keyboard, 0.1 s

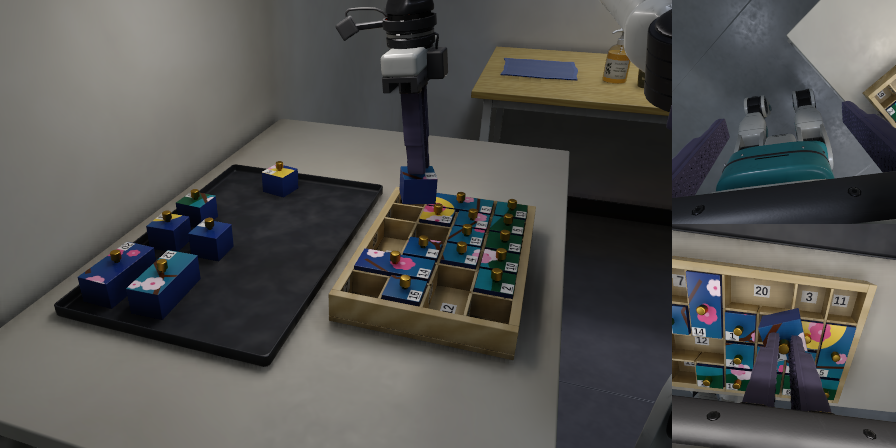R 116 337 804, 11 99 -4, 36 0 93, 12. L 264 122 316, 0 100 0, -57 0 82, 128. Base. Camera 484, 0 48 88, 100 1 0

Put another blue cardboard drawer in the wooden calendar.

R> d5 f5 s6 e5 x12
